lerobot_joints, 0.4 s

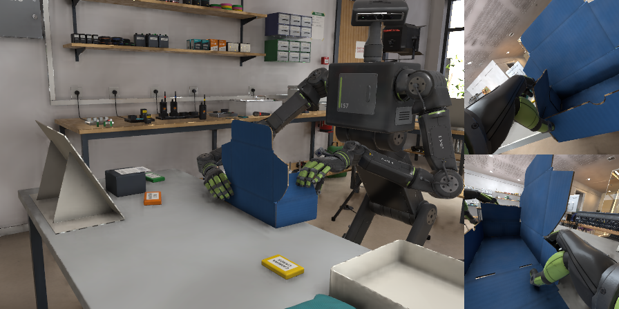R joints 41 25 -37 44 125 -67 -68, 549 -130 808, -13 74 -66, 64 57 51, 55, tips 19 14 121, 21 85 125, 4 84 125, -12 85 122, -28 87 109. L joints 1 21 -43 125 -45 -66 60, 444 113 873, 62 6 -78, -78 -9 -62, 78, tips 13 -1 125, 20 -94 125, 4 -94 126, -13 -91 122, -27 -92 108. Torso joints 421. Base. Camera 1286 893 1202, -57 -80 -20, -81 58 1
{"right_j1.pos": 40.6, "right_j2.pos": 25.2, "right_j3.pos": -36.5, "right_j4.pos": 43.5, "right_j5.pos": 124.6, "right_j6.pos": -67.2, "right_j7.pos": -67.8, "right_grip.pos": 57, "right_thumb_x.pos": 18.6, "right_thumb_y.pos": 14.4, "right_thumb_z.pos": 120.8, "right_index_x.pos": 21.0, "right_index_y.pos": 84.8, "right_index_z.pos": 125.3, "right_middle_x.pos": 3.8, "right_middle_y.pos": 84.5, "right_middle_z.pos": 125.4, "right_ring_x.pos": -12.5, "right_ring_y.pos": 85.1, "right_ring_z.pos": 121.8, "right_little_x.pos": -27.6, "right_little_y.pos": 87.1, "right_little_z.pos": 109.2, "left_j1.pos": 1.0, "left_j2.pos": 21.3, "left_j3.pos": -43.1, "left_j4.pos": 124.9, "left_j5.pos": -45.4, "left_j6.pos": -65.9, "left_j7.pos": 60.4, "left_grip.pos": 81, "left_thumb_x.pos": 13.4, "left_thumb_y.pos": -0.8, "left_thumb_z.pos": 124.9, "left_index_x.pos": 20.1, "left_index_y.pos": -93.6, "left_index_z.pos": 125.4, "left_middle_x.pos": 4.0, "left_middle_y.pos": -94.2, "left_middle_z.pos": 125.5, "left_ring_x.pos": -12.8, "left_ring_y.pos": -91.3, "left_ring_z.pos": 121.8, "left_little_x.pos": -27.1, "left_little_y.pos": -92.4, "left_little_z.pos": 108.1, "t1.pos": 421.1, "forward.pos": 0.0, "left.pos": 0.0, "turn_left.pos": 0.0}

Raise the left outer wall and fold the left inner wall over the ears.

{"right_j1.pos": 40.5, "right_j2.pos": 24.1, "right_j3.pos": -36.3, "right_j4.pos": 40.9, "right_j5.pos": 124.6, "right_j6.pos": -68.2, "right_j7.pos": -70.9, "right_grip.pos": 69, "right_thumb_x.pos": -0.7, "right_thumb_y.pos": 1.4, "right_thumb_z.pos": 118.9, "right_index_x.pos": 22.1, "right_index_y.pos": 81.6, "right_index_z.pos": 125.7, "right_middle_x.pos": 3.8, "right_middle_y.pos": 84.7, "right_middle_z.pos": 125.4, "right_ring_x.pos": -12.5, "right_ring_y.pos": 85.3, "right_ring_z.pos": 121.8, "right_little_x.pos": -27.6, "right_little_y.pos": 87.3, "right_little_z.pos": 109.1, "left_j1.pos": 9.1, "left_j2.pos": 28.8, "left_j3.pos": -44.1, "left_j4.pos": 126.2, "left_j5.pos": -21.0, "left_j6.pos": -64.3, "left_j7.pos": 52.1, "left_grip.pos": 60, "left_thumb_x.pos": 14.7, "left_thumb_y.pos": -8.3, "left_thumb_z.pos": 125.0, "left_index_x.pos": 21.1, "left_index_y.pos": -89.2, "left_index_z.pos": 125.3, "left_middle_x.pos": 4.0, "left_middle_y.pos": -92.4, "left_middle_z.pos": 124.8, "left_ring_x.pos": -12.8, "left_ring_y.pos": -89.3, "left_ring_z.pos": 121.8, "left_little_x.pos": -27.1, "left_little_y.pos": -89.9, "left_little_z.pos": 109.2, "t1.pos": 419.8, "forward.pos": 0.0, "left.pos": 0.0, "turn_left.pos": 0.0}
